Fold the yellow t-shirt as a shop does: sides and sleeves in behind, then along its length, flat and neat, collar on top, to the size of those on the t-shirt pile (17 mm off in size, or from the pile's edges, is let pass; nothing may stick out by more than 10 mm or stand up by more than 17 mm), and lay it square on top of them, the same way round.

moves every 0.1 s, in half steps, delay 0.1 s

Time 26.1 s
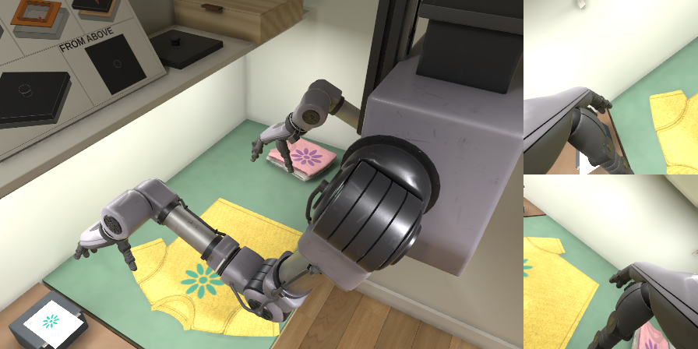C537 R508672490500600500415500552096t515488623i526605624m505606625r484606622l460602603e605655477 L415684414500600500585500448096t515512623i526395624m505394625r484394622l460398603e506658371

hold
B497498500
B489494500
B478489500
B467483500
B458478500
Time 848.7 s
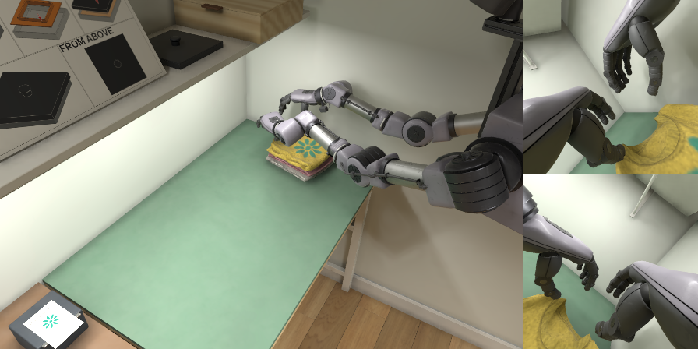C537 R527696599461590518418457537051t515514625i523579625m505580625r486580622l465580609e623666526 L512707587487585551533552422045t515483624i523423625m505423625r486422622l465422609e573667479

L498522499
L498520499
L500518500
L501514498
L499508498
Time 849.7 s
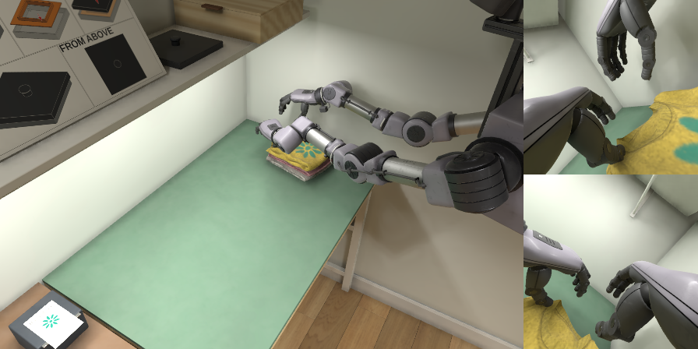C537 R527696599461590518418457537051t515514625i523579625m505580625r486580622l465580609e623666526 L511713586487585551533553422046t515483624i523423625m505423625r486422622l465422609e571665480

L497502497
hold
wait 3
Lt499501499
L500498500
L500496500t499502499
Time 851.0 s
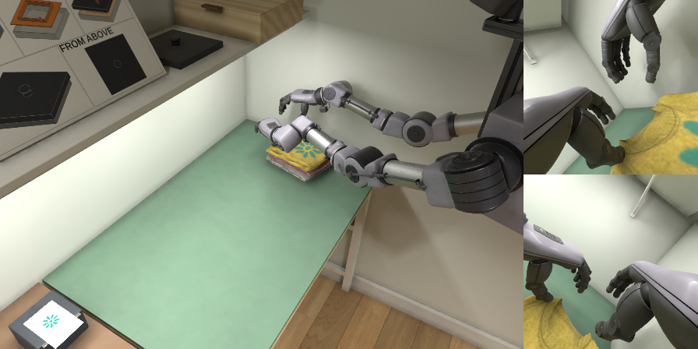C537 R527696599461590518418457537051t515514625i523579625m505580625r486580622l465580609e623666526 L510709585487584552533553422047t514485624i523423625m505423625r486422622l465422609e572668478

L501466496498500499500
L499464489497502497500t501501499i500498500m500499500r500499500l500499500
L495462482495504496500
L491462472491506495500t500502500i500497500m500497500r500497500l499497500
L491462466490508493500t500502500
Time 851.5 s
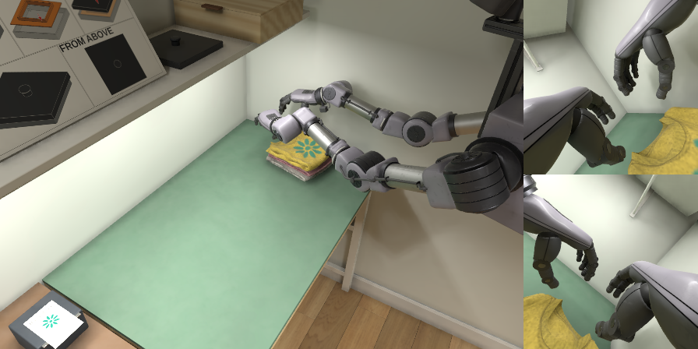C537 R527696599461590518418457537051t515514625i523579625m505580625r486580622l465580609e623666526 L510701583489586550533551420048t515485624i523422625m505422625r486422622l465421609e573670477

L492464464490508493500t500503500i500497500m500497500r500497500l499497500
L493470469491506495500t500502500
L495478475493504496500m500498500r500498500
L495486482495504496500t500501500
L497492491497502497500
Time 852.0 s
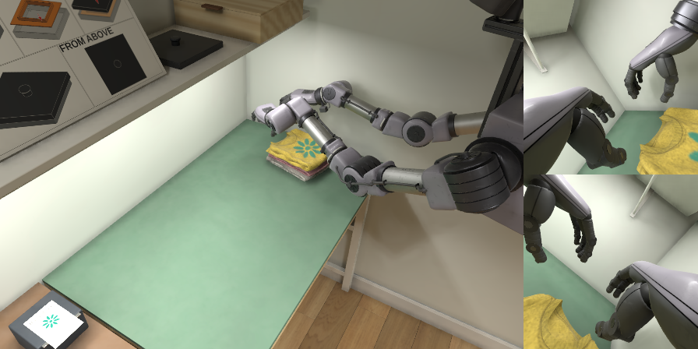C537 R527696599461590518418457537051t515514625i523579625m505580625r486580622l465580609e623666526 L508692574496590543530542414055t515488624i524418625m505418625r486418622l465418609e570672474

L499496498
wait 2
L500500500
Ri500501500 Lt500501500i500499500m500499500r500499500l500499500
R500498500 L500498500
R500496500t500497500i500503500m500503500r500503500l499503500 Lt500503500i500497500m500497500r500497500l499497500
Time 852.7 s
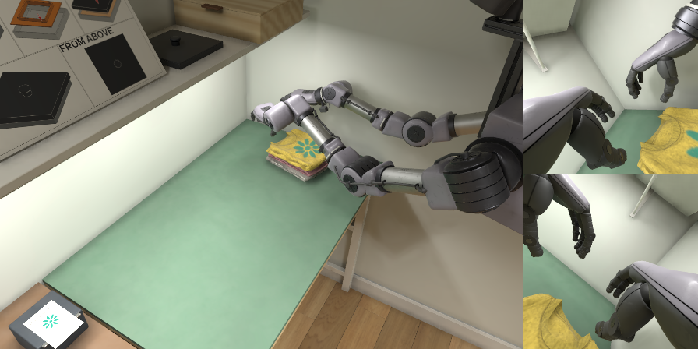C537 R527696599461590518418457537051t515514625i523580625m505580625r486580622l465580609e623666526 L508691573498591542530541414056t515489624i524418625m505417625r486417622l464417609e569672474

R500492500 L501496498
R500490500t500497500i500503500m500503500r500503500l499503500 L501494498t500503500i500497500m500497500
R501486498500502500500t500495500i500505500m500505500r500504500 L501492496t500504500i500496500m500496500r500496500l499498500
R502484499t500497500i500503500m500503500r500503500l500502500 L501492496t500503500i500497500m500498500r500498500
R501484498500502500500t500495500i500505500m500505500r500505500l499503500 L501492496t500505500i500495500m500495500r500495500l499496500
